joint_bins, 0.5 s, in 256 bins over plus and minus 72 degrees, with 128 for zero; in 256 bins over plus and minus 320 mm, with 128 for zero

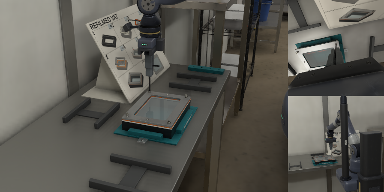R joints -12 47 65 0 67 7, 597 112 980, 1 0 -100, 7 -100 0, 4. Torso joints 533. Base. Camera 220 1150 1382, 33 -85 -40, -94 -35 -1

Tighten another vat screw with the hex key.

128 128 128 128 128 232 0 128 128 128 128
